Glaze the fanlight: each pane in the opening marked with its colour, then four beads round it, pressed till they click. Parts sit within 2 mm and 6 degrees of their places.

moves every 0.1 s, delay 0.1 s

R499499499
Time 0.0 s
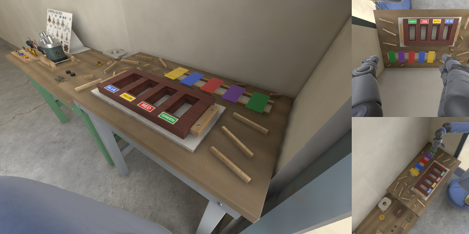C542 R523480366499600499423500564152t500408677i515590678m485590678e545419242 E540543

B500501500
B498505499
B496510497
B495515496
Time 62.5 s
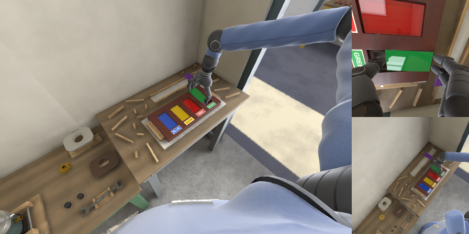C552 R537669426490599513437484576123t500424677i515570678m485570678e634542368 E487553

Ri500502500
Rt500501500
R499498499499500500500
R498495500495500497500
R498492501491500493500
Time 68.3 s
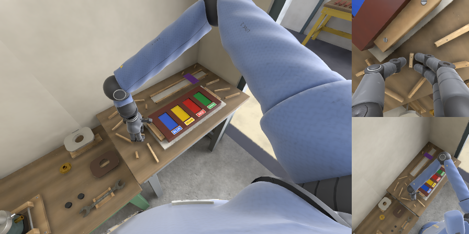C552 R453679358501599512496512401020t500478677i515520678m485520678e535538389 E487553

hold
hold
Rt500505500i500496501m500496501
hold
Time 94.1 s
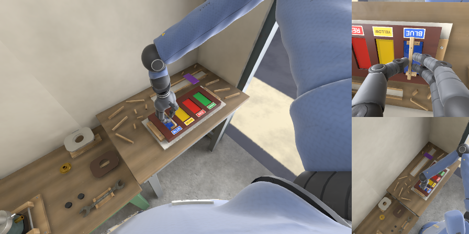C552 R493661375509599506423511437005t500486676i515514678m485514678e574515386 E487553

R502509505
R500505500
R499501498
hold
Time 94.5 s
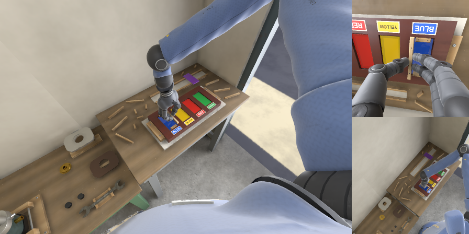C552 R495664379509599507423511437005t500486676i515514678m485514678e576518386 E487553

hold
R498500498502499501500
R497501498504499502500
R497504498504499503500
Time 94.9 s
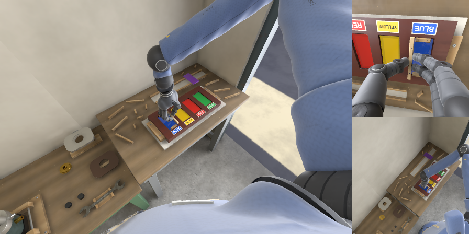C552 R495664379508599508424511436005t500486676i515514678m485514678e576518386 E487553

R498505498503500503500
R499505498
R500504498
R500503497
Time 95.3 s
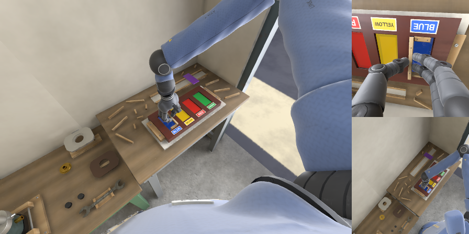C552 R494667379505599512424511437005t500486676i515513678m485514678e577520387 E487553

R500501497499500499500
R499501498497500498500
R498501499496500497500
R498501499497500497500
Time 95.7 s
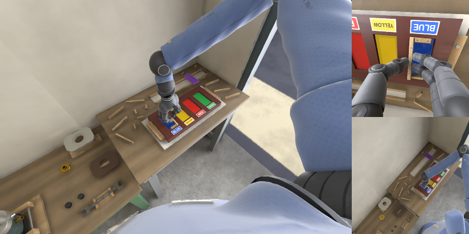C552 R494668379506599511424511436005t500486676i515513678m485513678e576521387 E487553

R498500499498500498500
hold
hold
R500499499
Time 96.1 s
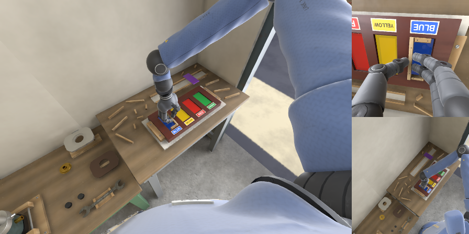C552 R494668379509599507424512436005t500486676i515513678m485513678e574521387 E487553

hold
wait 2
Rt500508497i500495498m500494498
Rt500503499i500498499m500498499
Rt500499500i500501500m500501500
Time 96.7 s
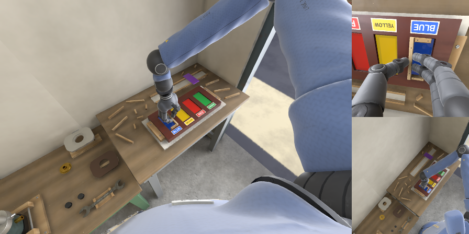C552 R494668379509599507424511436005t500486676i515513678m485513678e575521387 E487553

Rt500498500i500502500m500502500
Rt500497500i500503500m500503500
hold
Rt500498500
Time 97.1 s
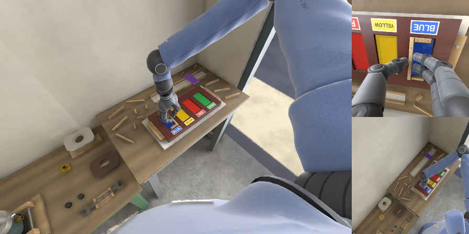C552 R494668379509599507424511436009t500484677i515516678m485515678e575521387 E487553

Rt500498500
hold
R499497499498500502500
R499495499496500504500
